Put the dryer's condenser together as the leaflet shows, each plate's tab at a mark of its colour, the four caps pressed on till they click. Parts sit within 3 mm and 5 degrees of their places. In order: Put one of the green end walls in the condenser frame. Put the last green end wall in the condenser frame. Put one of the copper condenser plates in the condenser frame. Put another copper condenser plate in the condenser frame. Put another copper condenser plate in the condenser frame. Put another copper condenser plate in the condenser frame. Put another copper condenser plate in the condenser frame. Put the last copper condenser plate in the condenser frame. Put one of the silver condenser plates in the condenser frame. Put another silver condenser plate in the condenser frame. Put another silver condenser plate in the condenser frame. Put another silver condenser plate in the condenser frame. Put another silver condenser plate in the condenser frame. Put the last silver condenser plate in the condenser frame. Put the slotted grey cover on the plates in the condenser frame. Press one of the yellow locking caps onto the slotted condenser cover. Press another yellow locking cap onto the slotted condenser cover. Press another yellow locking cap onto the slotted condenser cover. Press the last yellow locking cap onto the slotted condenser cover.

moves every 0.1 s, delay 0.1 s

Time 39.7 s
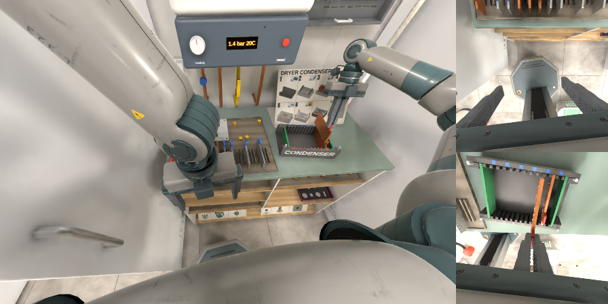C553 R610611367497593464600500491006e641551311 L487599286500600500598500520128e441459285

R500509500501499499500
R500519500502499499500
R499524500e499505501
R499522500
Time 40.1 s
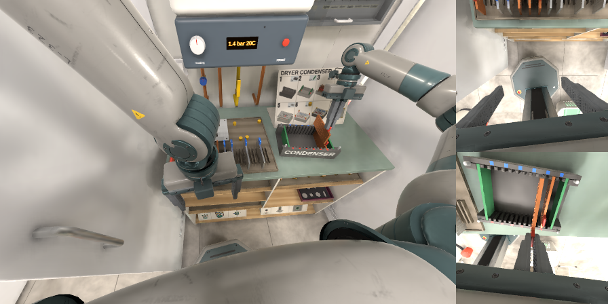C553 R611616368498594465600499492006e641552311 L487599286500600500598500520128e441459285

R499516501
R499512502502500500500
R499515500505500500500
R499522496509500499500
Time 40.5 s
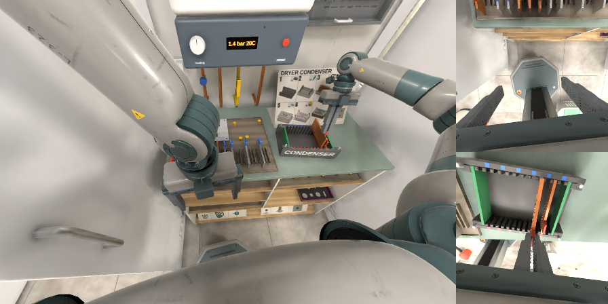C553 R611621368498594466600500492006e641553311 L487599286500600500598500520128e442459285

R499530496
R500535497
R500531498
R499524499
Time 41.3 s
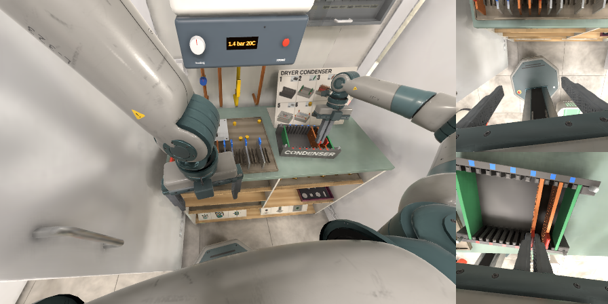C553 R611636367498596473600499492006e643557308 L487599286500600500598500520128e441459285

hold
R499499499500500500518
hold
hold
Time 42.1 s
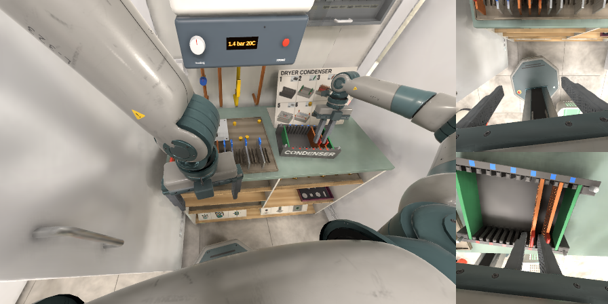C553 R610634367498596473600499492024e643556307 L487599286500600500598500520128e441459285

R472461498502499500500
R448470496504499500500e491493513
R427483496505498500500e484498521
R417492496506498500500e478502527
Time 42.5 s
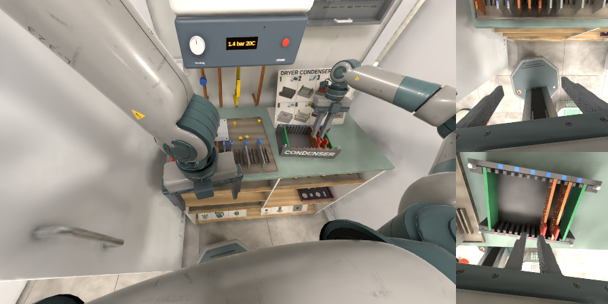C553 R600625367499597476600500493024e642554309 L487599286500600500598500520128e441459285

R413497496507497500500e472505532
R411498495507497500500e467507535
R411499495508497500500e464506536
R411499495508497501500
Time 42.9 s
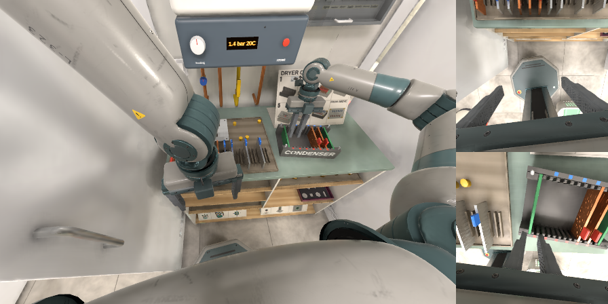C553 R572624367501599483600499496024e635555318 L487599286500600500598500520128e442459285

R411499495509497501500
R410499496509497501500
R410499496509497501500
R410499496509497501500
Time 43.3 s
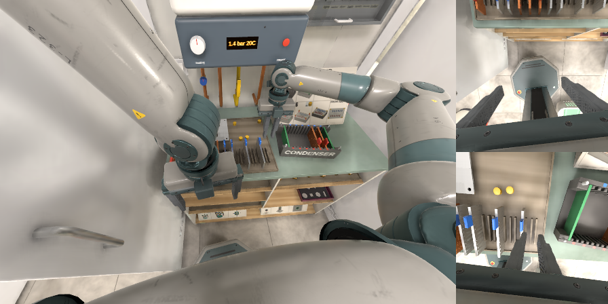C553 R539624367501600495600499500024e615558335 L487599286500600500598500520128e442459285

R411499495509497501500e432504535
R411499495509497501500e428502532
R411498495509497501500
R410498495508497502500
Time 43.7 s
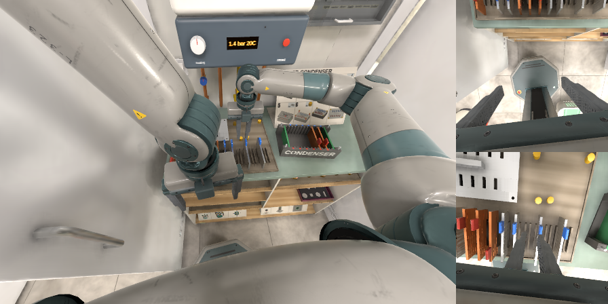C553 R514624366501600503600499503024e598559344 L487599286500600500598500520128e442459285

R411499495508497502500
R413501496507497501500
R424508496506498501500
R438515496
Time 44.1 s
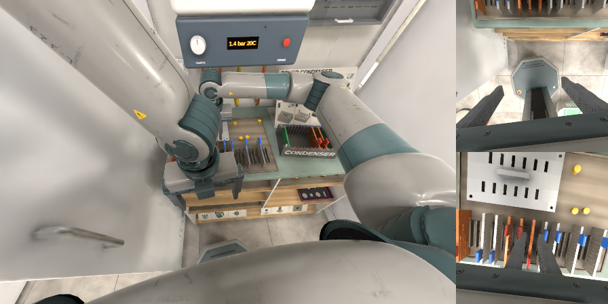C553 R482624366500599512600499506024e566560352 L487599286500600500598500520128e443459285

R461514497503499501500
R480509498
hold
hold
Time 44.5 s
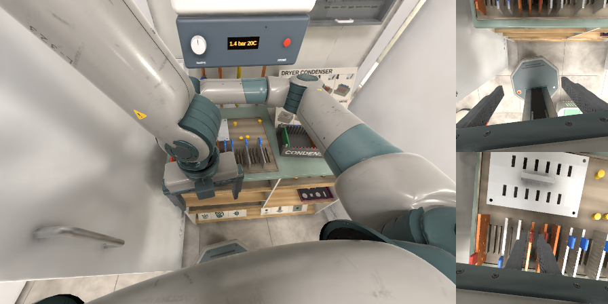C553 R472628365500599514600499507024e557562352 L487599285500600500598500520128e443459285

hold
hold
R500499499
hold
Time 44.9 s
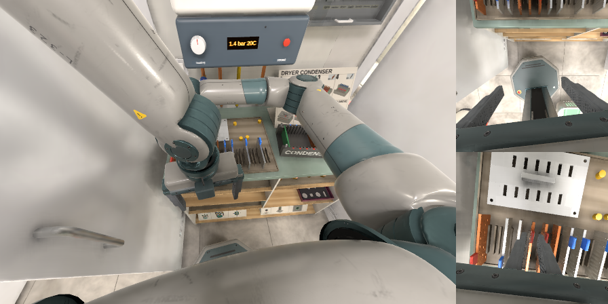C553 R472628365499599515600500507024e557562352 L487599286500600500598500520128e443459285

R501499499
hold
R501499499
hold
hold
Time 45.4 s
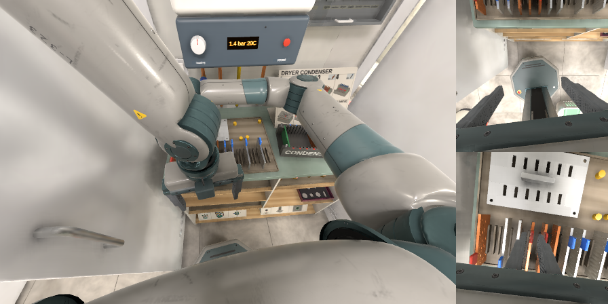C553 R472628365499599515600500507024e557562352 L487599286500600500598500520128e443459285

R500508499
R500517499499500500500
R500522499
R500519499
R500512498
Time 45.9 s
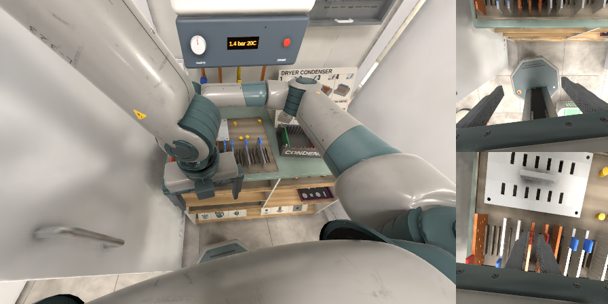C553 R472634366499599514600500507024e557565352 L487599286500600500598500520128e443459285

R500506498
hold
hold
R500499499500500500476
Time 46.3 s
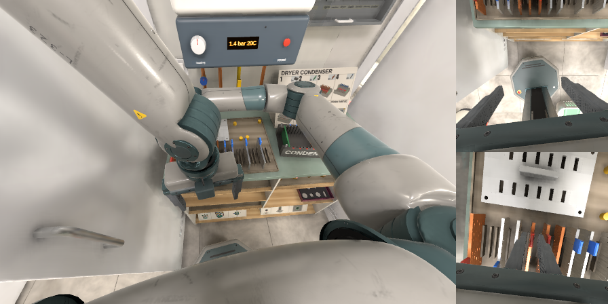C553 R472636365499599514600500507024e557567351 L487599285500600500598500520128e443459285

hold
hold
hold
hold
hold
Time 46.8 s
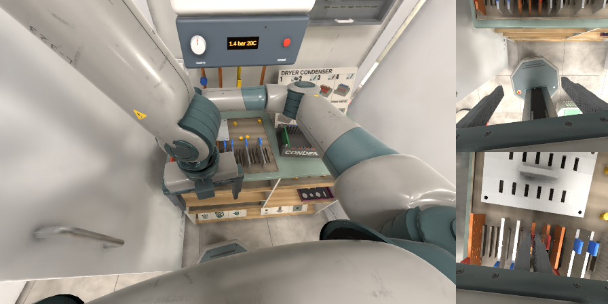C553 R472636365499599513600500507006e557567351 L487599286500600500598500520128e443459285

R500483499
R500465499
R499443500
R502432499500502500500
R518432501500507500500
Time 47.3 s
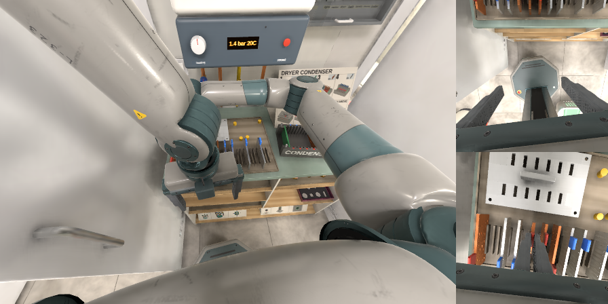C553 R472624366499599514600500507006e558558353 L487599285500600500598500520128e443459285

R538443502500514500500
R560463504500526499500
R575480504501536499500
R583493503501543499500e565485491
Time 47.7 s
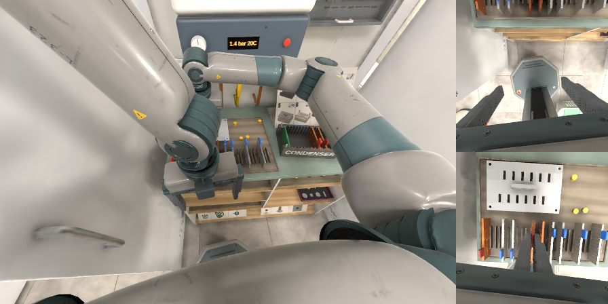C553 R485607367501599514599500488006e571550352 L487599286500600500598500520128e443459285

R584497500501547499500e566485488
R582498497500549499500
R578499495500550499500
R574499493500550498500e555487480
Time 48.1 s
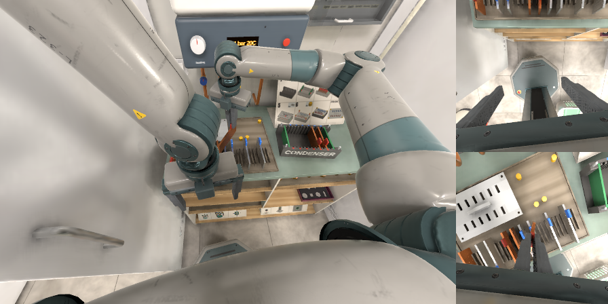C553 R512606366509599513580501439006e592546347 L487599285500600500598500520128e442459285

R571499492500550498500e550486479
R567499490500550498500e549489477
R564499489500550498500e546496476
R561499489500550498500
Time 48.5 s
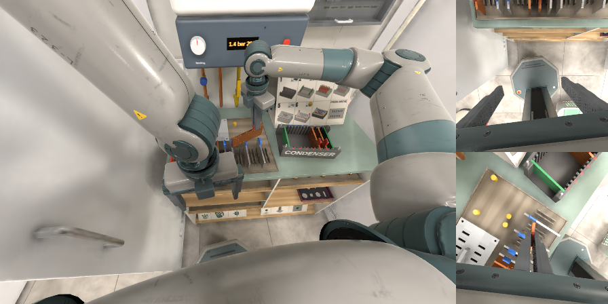C553 R533607364515599507540500409006e605543341 L487599286500600500598500520128e443459285

R558498489500550498500
R555498490500550498500
R554498491500550498500
R552498493499549498500
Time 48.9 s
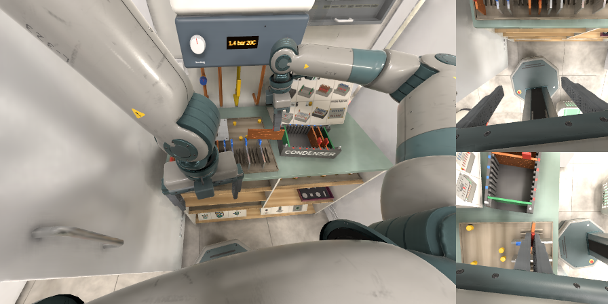C553 R555606360518598496477500403006e623543330 L487598286500600500598500520128e441459285

R551498495499549499500
R550498497499549499500e532499470
R550498500500550499500
R550498505500550498500
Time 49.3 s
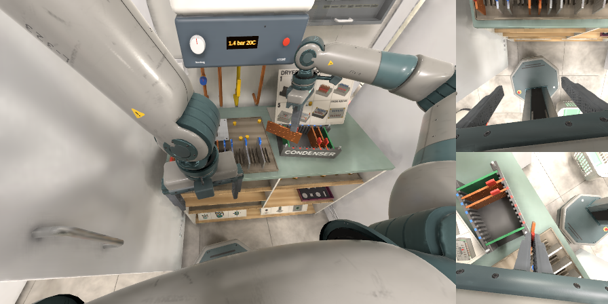C553 R570606359514598486433499425006e632543322 L487598286500600500598500520128e441459285

R550498510499549499500
R552499516499548499500
R553502520499546499500
R549510521500536499500
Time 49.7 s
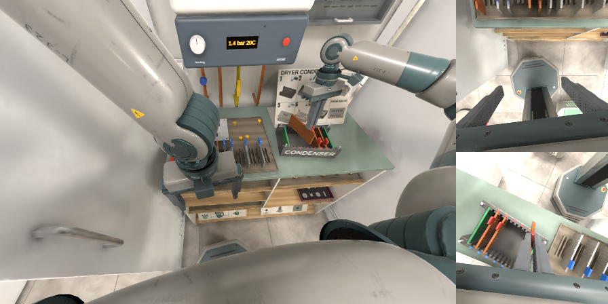C553 R589605363503598479402499480006e641544311 L487598286500600500598500520128e441459285

R541517519500524499500
R527515512501513499500
hold
R504502501
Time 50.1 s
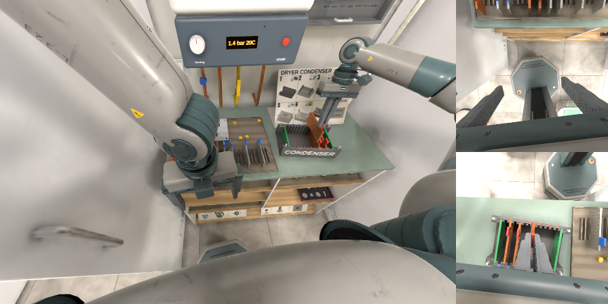C553 R601610368498597478400499507006e643546308 L487598286500600500598500520128e441459285

hold
R500499499
hold
R499505499500499500500
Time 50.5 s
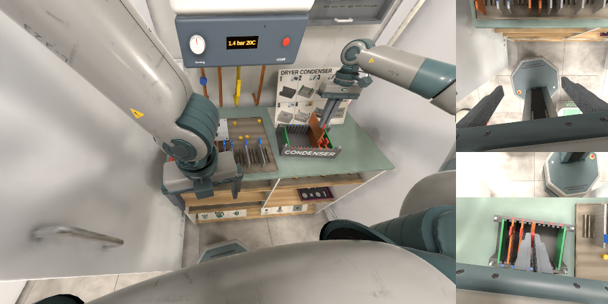C553 R603611369498598479400500509006e644546308 L487598286500600500598500520128e441459285

R499515500
R499522500
R499524500500499500500
R499520500e498502503
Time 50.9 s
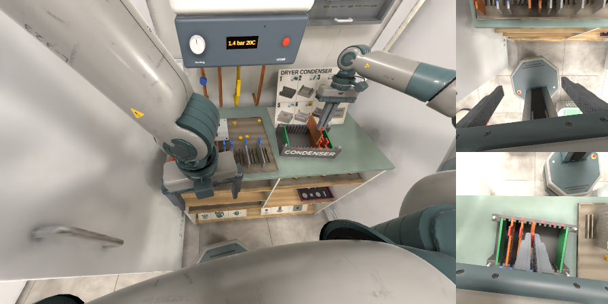C553 R603617369498598478400500508006e643548308 L487598286500600500598500520128e441459285

R499513502e497500504
R499512501504500499500e500500500
R499517498508500499500e506506491
R499526495509500499500e509508487
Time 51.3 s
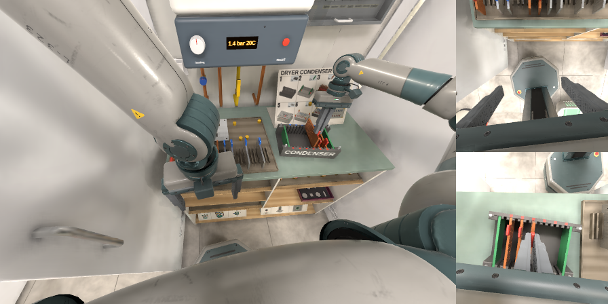C553 R603623369499598481400501507006e644549307 L487599286500600500598500520128e442459285

R499533496e506509491
R499534497
R499528498
R499518498
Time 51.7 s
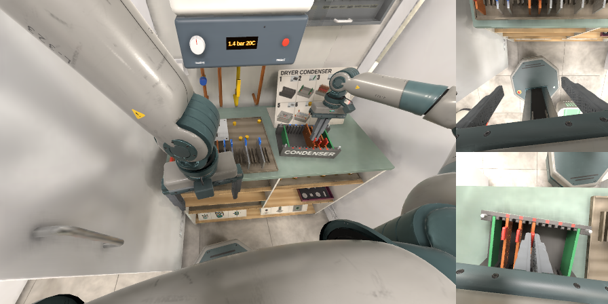C553 R603633369499599486400500508006e645551305 L487599286500600500598500520128e441459285

hold
hold
hold
hold
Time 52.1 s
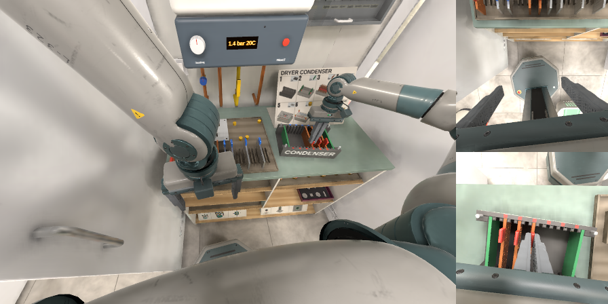C553 R603636368499599487400500508006e645552305 L487598286500600500598500520128e441459285

hold
R499500499500500500518
hold
hold
hold
